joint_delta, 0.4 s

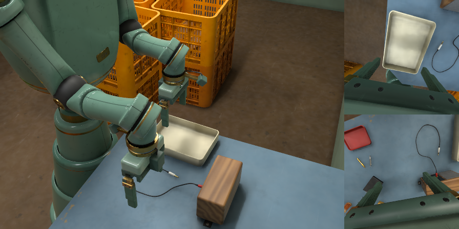R joints 25 -12 18 94 102 147 100, 440 -276 180, 0 0 -100, 0 100 0, 110. L joints 10 -4 -30 98 52 -136 82, 343 61 118, 0 0 -100, 0 -100 0, 110. Torso joints 495. Camera 776 -780 892, -36 68 -64, 89 46 -1

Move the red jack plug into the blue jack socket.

R447525433542623431459486 L500500500500500501499500
